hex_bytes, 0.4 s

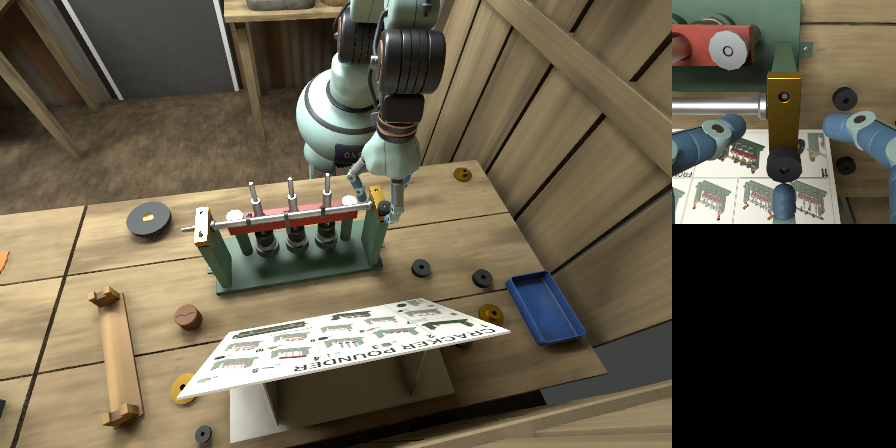R 106 465 375, 2 100 -9, 95 -5 -32, 62, tips 0 -38 147, 34 19 147, -34 20 146. Base. Camera 685, 3 82 57, 100 -4 0

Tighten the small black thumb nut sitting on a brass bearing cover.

78C8477F78698C1687ABC8008548007B77D780083C7DE801800800800
